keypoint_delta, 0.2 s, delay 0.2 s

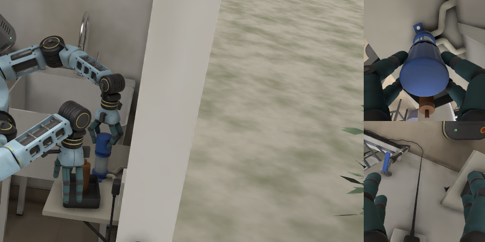R -178 867 1389, 0 100 0, -40 0 92, 112, tips 19 -66 131, 19 66 131, -19 66 131, -19 -66 131. L -118 920 1804, 0 100 0, 92 0 -38, 41, tips 19 29 130, 19 -29 131, -19 -28 131, -19 28 131. Base. Camera 1913, 7 40 91, 98 -17 0

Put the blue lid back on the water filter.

R500500500501500500501500500t500500500i500500500m500500500r500500500 L502503500447500478550499524t500488497i501522494m501521494r501479494 B500500500
